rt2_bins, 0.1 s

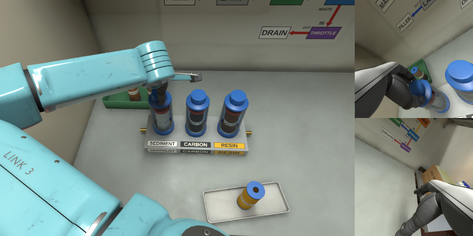R 460 -106 258, 0 0 -100, 100 0 0, 96, tips 15 -12 123, 21 106 124, 4 106 125. L 380 524 219, 0 0 -100, -69 -72 0, 36, tips 16 -22 124, 21 -73 125, 4 -72 125. Base. Camera 71 256 671, 48 32 -82, 53 -85 -2

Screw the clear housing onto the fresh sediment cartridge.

0 128 128 128 128 128 128 0 128 128 128 128 128 128 128 128 128 128 128 128 126 129 93 200 127 130 130 128 126 129 127 127 129 128 128 128
